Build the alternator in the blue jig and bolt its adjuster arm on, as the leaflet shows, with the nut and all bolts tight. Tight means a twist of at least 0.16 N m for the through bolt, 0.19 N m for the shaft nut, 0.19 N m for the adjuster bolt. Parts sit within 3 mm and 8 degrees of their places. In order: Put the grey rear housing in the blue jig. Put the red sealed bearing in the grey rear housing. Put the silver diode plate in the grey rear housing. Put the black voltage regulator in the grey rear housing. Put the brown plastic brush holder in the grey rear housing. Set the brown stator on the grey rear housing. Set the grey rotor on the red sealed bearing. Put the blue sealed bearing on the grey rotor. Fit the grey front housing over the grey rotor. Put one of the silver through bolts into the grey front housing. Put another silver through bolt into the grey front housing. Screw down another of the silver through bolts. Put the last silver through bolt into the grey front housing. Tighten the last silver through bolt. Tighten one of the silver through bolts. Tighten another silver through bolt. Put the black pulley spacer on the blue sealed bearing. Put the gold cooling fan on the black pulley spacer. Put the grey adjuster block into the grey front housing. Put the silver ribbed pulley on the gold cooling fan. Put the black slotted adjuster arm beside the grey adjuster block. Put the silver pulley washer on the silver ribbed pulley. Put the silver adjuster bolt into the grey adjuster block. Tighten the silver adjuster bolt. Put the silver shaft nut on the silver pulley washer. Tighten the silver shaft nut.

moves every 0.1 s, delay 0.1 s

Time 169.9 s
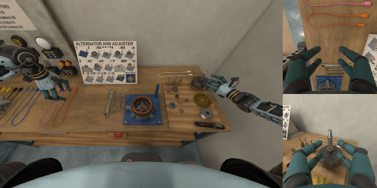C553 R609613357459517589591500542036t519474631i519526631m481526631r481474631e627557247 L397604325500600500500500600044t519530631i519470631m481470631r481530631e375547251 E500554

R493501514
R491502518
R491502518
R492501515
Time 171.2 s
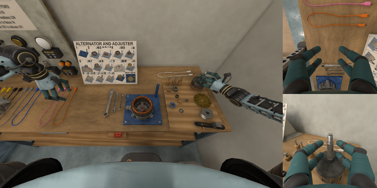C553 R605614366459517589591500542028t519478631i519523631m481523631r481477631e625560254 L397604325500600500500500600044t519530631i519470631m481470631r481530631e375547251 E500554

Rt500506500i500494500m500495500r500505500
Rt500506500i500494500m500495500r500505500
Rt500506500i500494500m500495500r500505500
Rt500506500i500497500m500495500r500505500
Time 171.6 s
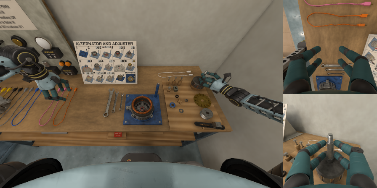C553 R605614366459517589591500542015t519485631i519516631m481518631r481482631e625560254 L397604325500600500500500600044t519530631i519470631m481470631r481530631e375547251 E500554

Rt500501500i500500499m500494500r500505500
Ri500500499m500499500r500505500
Rt500509497i500488496m500490496r500509497
Rt500521490i500470485m500472485r500526486
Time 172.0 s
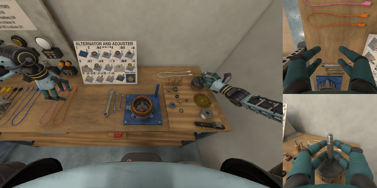C553 R605614366459517589591500542014t519486632i519516631m481516632r481486632e625560254 L397604325500600500500500600044t519530631i519470631m481470631r481530631e375547251 E500554

Rt500531481i500457470m500458470r500539471
Rt500532478i500455465m500456465r500542466
hold
Rt500531479
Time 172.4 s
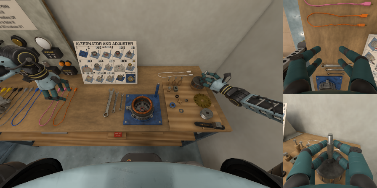C553 R605614366459518589591500542008t519489631i519514631m481514631r481489630e625560254 L397604325500600500500500600044t519530631i519470631m481470631r481530631e375547251 E500554

Rm500457466r500540467
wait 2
R500499499
R500497499
R500495499
R500492499
R500490499
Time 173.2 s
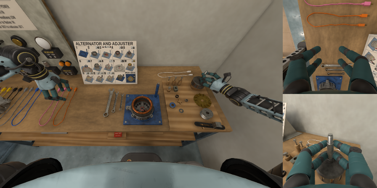C554 R604614366459519589591500542008t519489631i519513631m481514631r481489630e625560254 L397604325500600500500500600044t519530631i519470631m481470631r481530631e375547251 E500554

R500487499
R499487499
R498487498
hold
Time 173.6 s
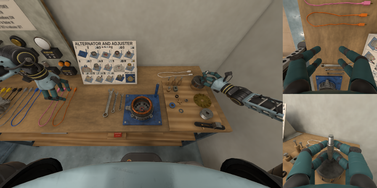C554 R604613365459519589591500542005t519491630i519512631m481514631r481489630e624559252 L397604324500600500500500600044t519530631i519470631m481470631r481530631e374547250 E500554

hold
R498489499
hold
hold
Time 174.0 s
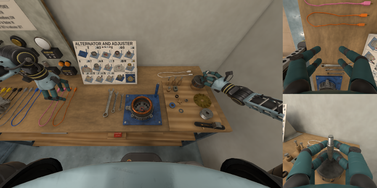C554 R604612365459519589591500542005t519491630i519512631m481514631r481489630e625558252 L397604324500600500500500600044t519530631i519470631m481470631r481530631e374547250 E500554

hold
R497493499
R497495499
R497497499
R497500500
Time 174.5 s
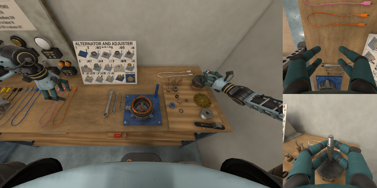C554 R604611365459519589591500542004t519491630i519512631m481514631r481489630e625558251 L397604324500600500500500600044t519530631i519470631m481470631r481530631e374547250 E500554

R497501500
R498502500
R498501500
R498500499
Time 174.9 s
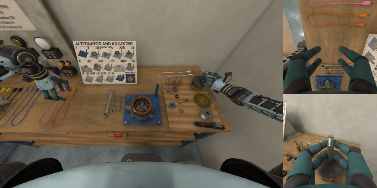C554 R604613365459519589591500542004t519491630i519512631m481514631r481489630e625559253 L397604324500600500500500600044t519530631i519470631m481470631r481530631e374547250 E500554

hold
hold
hold
R499502500t500523487i500466477m500465478r500533479
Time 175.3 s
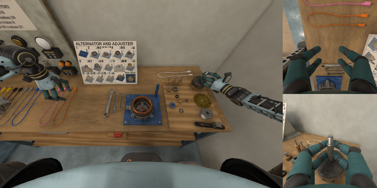C553 R605614366459519589591500542004t519491630i519512631m481514631r481489630e625559254 L397604325500600500500500600044t519530631i519470631m481470631r481530631e375547251 E500554

Rt500508496i500487494m500487494r500512494
Rt500499500i500501500m500501500r500499500
Rt500497500i500503500m500503500r500497500
Rt500496499i500504499m500504500r500495500
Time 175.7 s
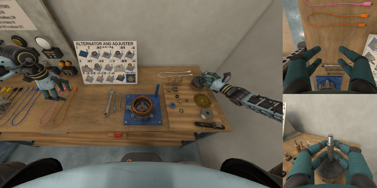C553 R604614366459519589591500542010t519488631i519515632m481516631r481487630e625560254 L397605325500600500500500600044t519530631i519470631m481470631r481530631e375547251 E500554

Rt500492500i500506499m500507500r500491501
Rt499491500i500506499r500491501
Rm500502500r500495501
Rt500497500i500502500
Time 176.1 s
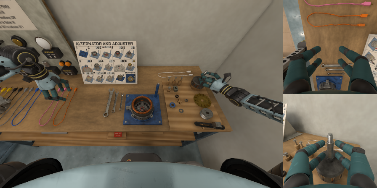C553 R605614366459517589591500542024t519480630i519521631m481522631r481479631e625560255 L397604325500600500500500600044t519530631i519470631m481470631r481530631e375547251 E500554

hold
Ri500499500
R500500499502500501500
R500500499505500502500
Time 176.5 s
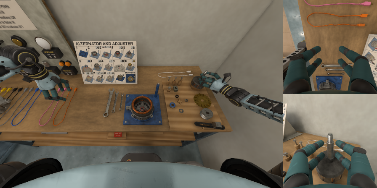C553 R605614366459517589591500542027t519478630i519522631m481521631r481478631e625560254 L397604325500600500500500600044t519530631i519470631m481470631r481530631e375547251 E500554

R500500499509500504500
R500501499512500506500t500501500
R500501499512500506500
R501501499510500504500
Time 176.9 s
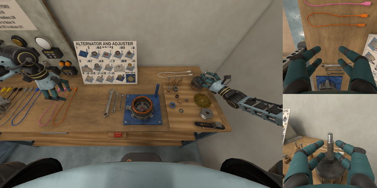C553 R605614366458507590591500542026t519478630i519521631m481521631r481478631e624562256 L397604325500600500500500600044t519530631i519470631m481470631r481530631e375547251 E500554

hold
R501499499503501501500
hold
hold
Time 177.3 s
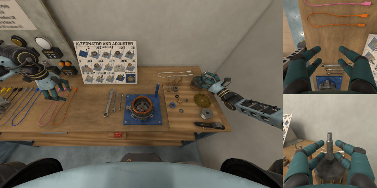C553 R605614366458499591591500542026t519479630i519521631m481521631r481478631e622565258 L397604325500600500500500600044t519530631i519470631m481470631r481530631e375547251 E500554

hold
R499500499t500503500i500496500m500496500r500505500
R499500500
Rt500503500m500496500
Rt500503500i500496500m500496500r500505500
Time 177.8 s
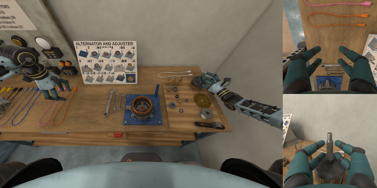C553 R605615366458499591591500542021t519481630i519519631m481519631r481481631e622565258 L397604325500600500500500600044t519530631i519470631m481470631r481530631e375547251 E500554

Rt500503500i500496500m500496500r500505500
Rt500503500i500496500m500496500
Rt500503501i500501500m500498500r500499500
Rt500503501m500501500r500499500
Rt500510496i500482493m500482493r500519492
Rt500521488i500466480m500466479r500535479
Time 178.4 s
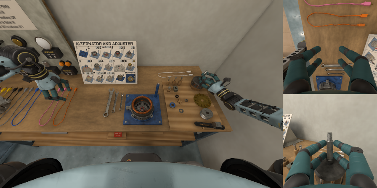C553 R605615367458499591591500542015t519485631i519516631m481516631r481484631e622566258 L397604325500600500500500600044t519530631i519470631m481470631r481530631e375547251 E500554

R500499499t500529481i500456467m500456466r500544466
Ri500458468
Rt499527483m500458467r500542467
hold
